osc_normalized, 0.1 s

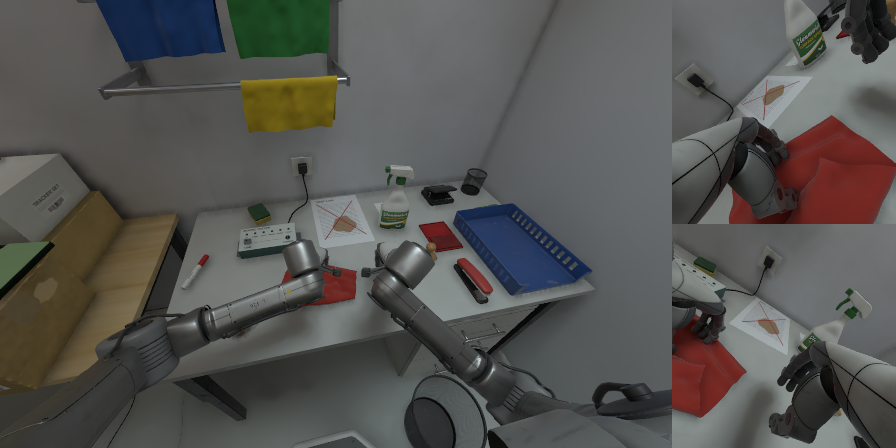R 531 -235 816, 7 -1 -100, 98 -21 7, 39, tips 14 23 134, 24 79 135, 6 79 135, -11 80 131. L 600 -60 748, -4 2 -100, -94 35 5, 42, tips 15 -26 133, 25 -84 135, 7 -84 135, -11 -82 132. Base. Head -11 43. Camera 136 -18 1411, 72 -14 -68, -20 -98 0

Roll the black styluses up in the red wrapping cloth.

[0.000, 0.000, 0.000, 0.000, 0.000, 0.000, 0.24, 0.000, 0.000, 0.000, 0.000, 0.000, 0.000, 0.000, 0.000, 0.000, 0.000, 0.000, 0.000, -0.003, -0.004, 0.005, 0.000, 0.000, 0.000, 0.20, 0.000, 0.006, 0.001, 0.000, 0.000, 0.000, 0.000, 0.000, 0.000, 0.000, 0.000, 0.000, 0.000, 0.000, 0.000, 0.000, 0.000]
